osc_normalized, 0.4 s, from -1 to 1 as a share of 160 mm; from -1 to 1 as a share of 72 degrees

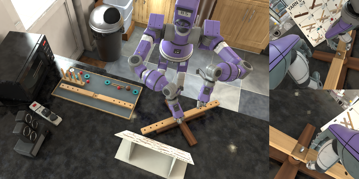R 600 45 82, -4 7 -100, 85 53 0, 29, tips 15 23 124, 24 67 125, 7 67 125, -10 43 56. L 539 150 192, 0 0 -100, -98 18 0, 28, tips 16 -17 107, 16 -77 107, 6 -43 74, -10 -41 66. Base. Camera 1288 -120 1345, -56 -9 -82, -18 98 1

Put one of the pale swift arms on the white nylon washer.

[-0.002, 0.000, -0.041, 0.000, 0.000, 0.000, 0.70, 0.000, 0.000, 0.000, 0.000, 0.000, 0.000, 0.000, 0.000, 0.000, 0.000, 0.000, 0.000, 0.000, 0.000, 0.000, 0.000, 0.000, 0.000, 0.42, 0.000, 0.000, 0.000, 0.000, 0.000, 0.000, 0.000, 0.000, 0.000, 0.000, 0.000, 0.000, 0.000, 0.000, 0.000]
